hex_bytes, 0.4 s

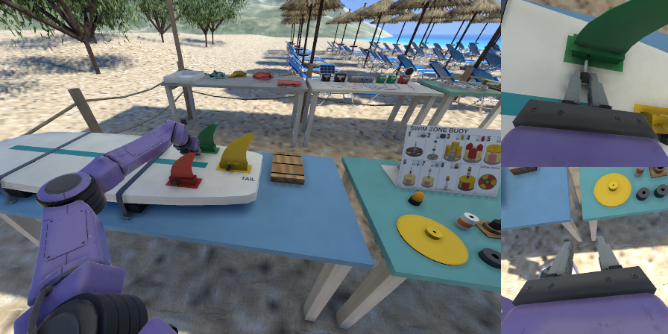R 458 293 52, 6 77 64, 100 0 -9, 45. L -256 447 729, 10 77 63, 99 0 -15, 18. Base. Head 30 36. Camera 588, 0 59 81, 100 0 0

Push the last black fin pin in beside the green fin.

80080080080080080084585281A842800800800FF6800800800800800
